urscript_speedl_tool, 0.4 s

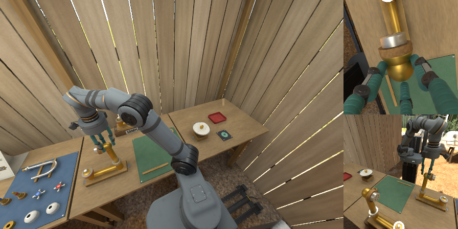R -351 532 359, -3 100 -1, -79 -1 62, 48. Base. Camera 811, 0 66 75, 100 0 0

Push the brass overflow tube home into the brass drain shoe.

speedl(in_tool([0.000, -0.007, -0.013, 0.02, -0.02, 0.00]), a=5)
rq_move(195)
set_base([0.000, 0.000, 0.000])
